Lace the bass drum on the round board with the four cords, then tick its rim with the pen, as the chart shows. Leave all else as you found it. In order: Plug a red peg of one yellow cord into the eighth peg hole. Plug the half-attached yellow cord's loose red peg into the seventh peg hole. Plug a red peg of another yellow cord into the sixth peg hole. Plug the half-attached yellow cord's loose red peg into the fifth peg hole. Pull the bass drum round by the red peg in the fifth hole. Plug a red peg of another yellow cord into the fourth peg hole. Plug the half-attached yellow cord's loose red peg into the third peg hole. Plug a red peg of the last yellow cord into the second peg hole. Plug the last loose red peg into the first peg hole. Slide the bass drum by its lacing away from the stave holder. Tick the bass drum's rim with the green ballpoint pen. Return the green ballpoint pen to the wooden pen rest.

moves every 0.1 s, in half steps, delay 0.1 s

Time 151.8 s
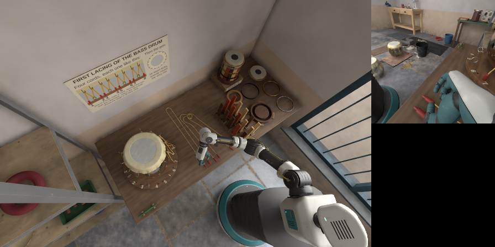C568 R544840315540585465434500425013t518527606i517566607m506543574r490540566l478539559e616800331

R502520499
hold
hold
hold
hold
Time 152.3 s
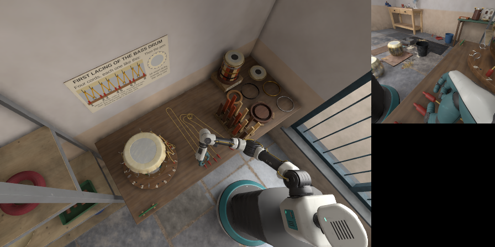C568 R545843315540585465434500425013t518527606i517566607m506543574r490540566l478539559e616801329

R501498497
R499502494500498500500
R499506492500494500500
R499506492
R498504490501494502500
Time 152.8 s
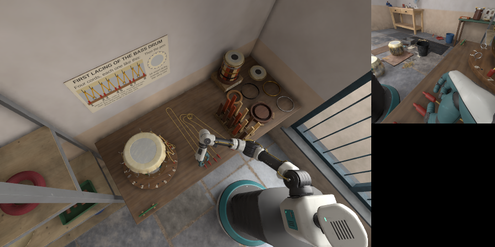C568 R544844314541585466435500424013t518527606i517566607m506543574r490540566l478539559e614802327

R500506491
R500506491500494500500
R500506491500494500500
R498506490
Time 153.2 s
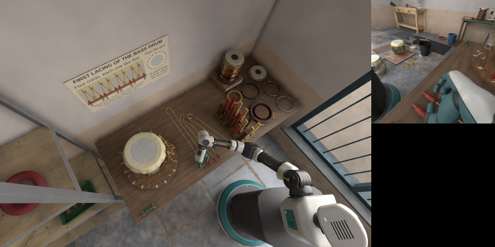C568 R544846313542585467438500421013t518527606i517566607m506543574r490540566l478539559e612803325

R499506494502496499500
R499506494
R499508494
R503508497
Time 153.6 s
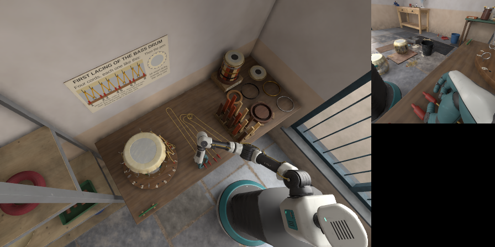C568 R543849312543585469440500420013t518527606i517566607m506543574r490540566l478539559e610804323

R504508498
R502508499
R501508497
R501506497
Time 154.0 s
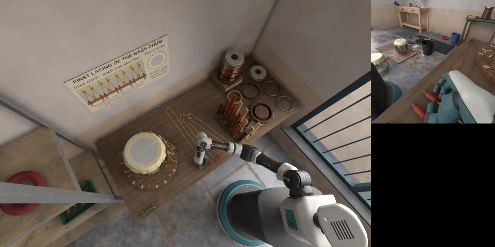C568 R543851312543585468440500420013t518527606i517566607m506543574r490540566l478539559e610804322

R502506499
R502504499
Ri500501500
R504502498t499500500
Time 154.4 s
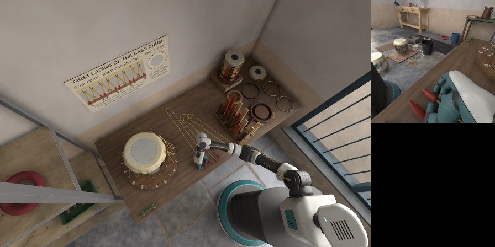C568 R543852312543585469440500420013t518527606i518566607m506543574r490540566l478539559e609804321

hold
hold
Rt499505500i500496501
hold
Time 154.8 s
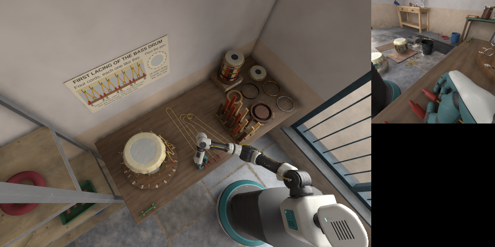C568 R543852312543585469440500420013t518527606i518566607m506543574r490540566l478539559e609804321

hold
R504502498i500495500
Ri500495500
R504502498500498500500
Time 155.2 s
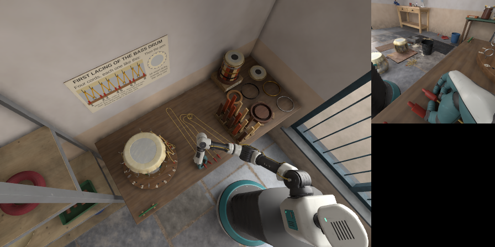C568 R543852312542585469440500420007t518531606i518562607m506543574r490540566l478539559e609804321

Rt499497500i500496500
R504502498500500500500i500496500
Ri500496500
Ri500496501
